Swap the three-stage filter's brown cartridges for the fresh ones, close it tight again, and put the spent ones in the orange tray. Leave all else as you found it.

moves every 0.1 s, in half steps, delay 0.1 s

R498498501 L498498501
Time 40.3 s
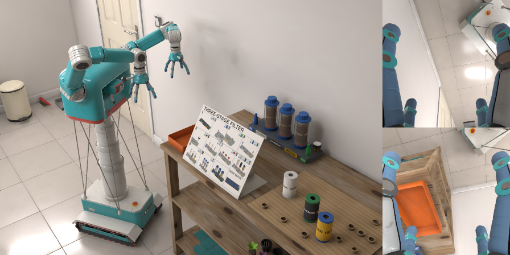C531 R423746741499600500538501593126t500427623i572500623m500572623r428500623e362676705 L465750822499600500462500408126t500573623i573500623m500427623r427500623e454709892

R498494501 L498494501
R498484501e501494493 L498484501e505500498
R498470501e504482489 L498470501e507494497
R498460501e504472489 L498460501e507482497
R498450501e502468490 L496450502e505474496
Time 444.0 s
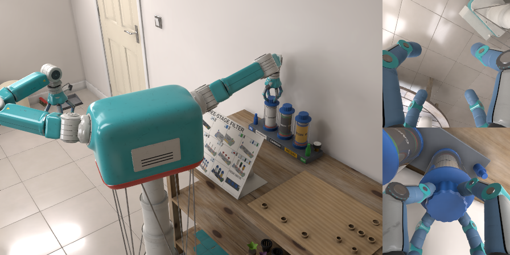C531 R593761744500600500469500595041t500474622i526500622m500528623r472500622e572685679 L343729660500600500596500529080t500546623i547500623m500453623r454500623e300687603

hold
R504496499502516499500
R504496499502532499500
R504496499500538500500
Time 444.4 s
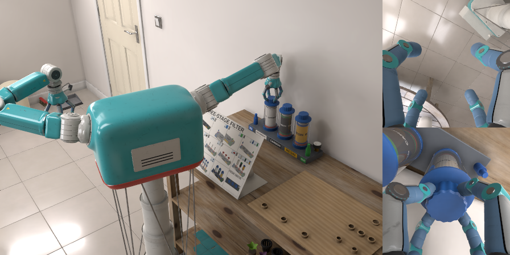C531 R593761744500600500476500597041t500474622i526500622m500528623r472500622e572685678 L343729660500600500596500529080t500546623i547500623m500453623r454500623e300687603

R506496498500536500500
R506496498500526500500
Ri474501487r530501485
hold
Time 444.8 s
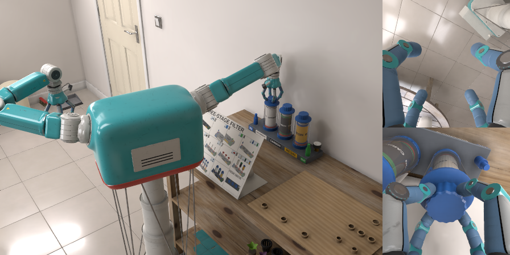C531 R593761744500600500492500600041t500474622i525500622m500529623r471500622e572685679 L343729660501600500596499529080t500546623i547500623m500453623r454500623e300687603

R507496500502510499500i474501487r531501485
hold
hold
R509496498500508500500t500514494i480501491m500475489r525501490
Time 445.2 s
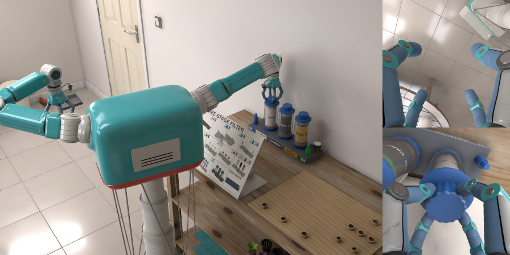C531 R593761744500600500492500600041t500474622i525500622m500529623r470500622e572685678 L343729660500600500596499529080t500546623i547500623m500453623r454500623e300687603

Rt500505499i493500498m500491498r509500498
Rt500499500i501500500m500501500r499500500
Rt500498500i502500500m500502500r498500500
R507498500t500497500i502500500m500502500r497500500
R504494499t500496500i502500500m500502500r496500500
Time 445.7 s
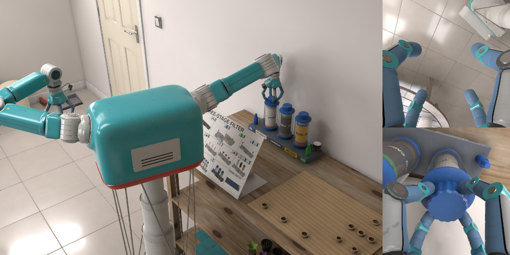C531 R594760744500600500495500600047t500472622i530500623m500532623r468500623e572685678 L343729660500600500596500529080t500546623i547500623m500453623r454500623e300687603

R502476499t500492500i507500500m500506499r494500500
R497454500500500500500t500495500i506500500m500504499r498500500
R484450495500486500500t500489501i513500500m500510500r490500500
R466456491500470500500t500488500i512500500m500511500r489500500
